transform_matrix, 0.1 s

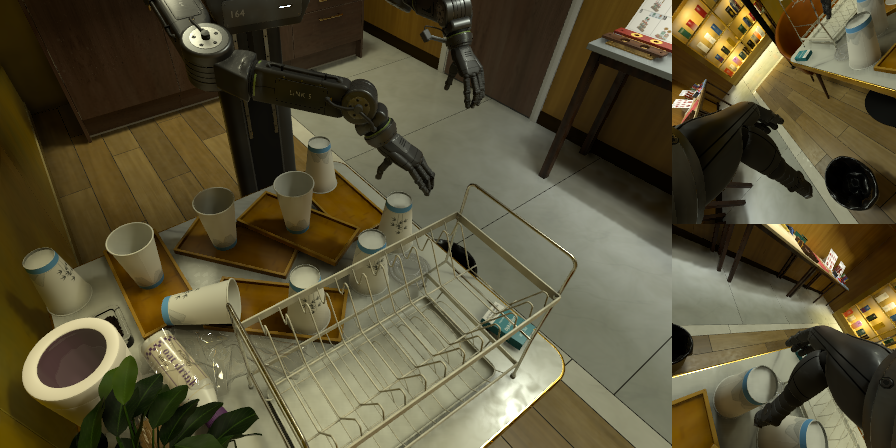R 599 134 934, 1 1 -100, 69 73 2, 81, tips 13 -15 101, 18 92 102, 3 92 104, -11 93 101, -24 90 84. L 384 420 959, 0 0 -100, -100 0 0, 81, tips 13 10 103, 18 -89 104, 3 -89 105, -11 -90 102, -24 -88 86. Base. Camera 1171 -279 1509, -64 29 -71, 41 91 0
right matrix: -0.727 0.686 0.012 0.599 0.686 0.727 0.015 0.134 0.001 0.019 -1.000 0.934; gripper: 0.081; thumb: 0.013 -0.015 0.101; index: 0.018 0.092 0.102; middle: 0.003 0.092 0.104; ring: -0.011 0.093 0.101; little: -0.024 0.090 0.084
left matrix: -0.001 -1.000 -0.002 0.384 -1.000 0.001 -0.002 0.420 0.002 0.002 -1.000 0.959; gripper: 0.081; thumb: 0.013 0.010 0.103; index: 0.018 -0.089 0.104; middle: 0.003 -0.089 0.105; ring: -0.011 -0.090 0.102; little: -0.024 -0.088 0.086
base: 0.000 0.000 0.000

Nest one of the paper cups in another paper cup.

right matrix: -0.727 0.687 -0.001 0.599 0.687 0.727 -0.001 0.133 0.000 -0.002 -1.000 0.908; thumb: 0.013 -0.020 0.099; index: 0.018 0.091 0.103; middle: 0.003 0.091 0.105; ring: -0.011 0.092 0.101; little: -0.024 0.091 0.084
left matrix: -0.001 -1.000 -0.001 0.384 -1.000 0.001 -0.002 0.420 0.002 0.001 -1.000 0.959
